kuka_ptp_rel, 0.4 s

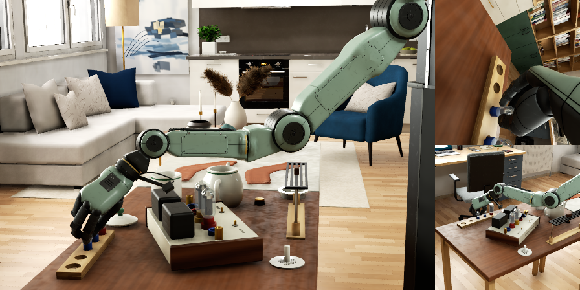R joints 11 42 53 10 -48 -60, 869 -139 58, 30 -44 -85, 82 57 -1, 15, tips 19 38 148, 31 71 150, 8 73 150, -13 48 75. Torso joints 602. Base. Camera 1220 1371 548, -41 -89 -18, -91 42 -1

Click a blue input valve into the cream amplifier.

PTP_REL {A1 0.00, A2 -0.07, A3 0.61, A4 -0.08, A5 -0.52, A6 0.12}
GRIP(0.3)
SET_ring({ring_x 0.0, ring_y 1.2, ring_z -3.2})
